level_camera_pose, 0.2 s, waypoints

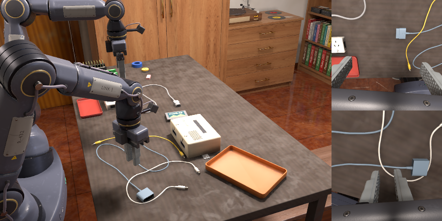R -122 600 815, 0 100 -1, 71 0 -71, 22. L -185 449 1166, 0 100 0, 21 0 -98, 110. Camera 689, -2 47 88, 100 4 0
R469650454500600499571500429022 L454612541500600500521500402110

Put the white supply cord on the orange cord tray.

R468656457500600500576500436022
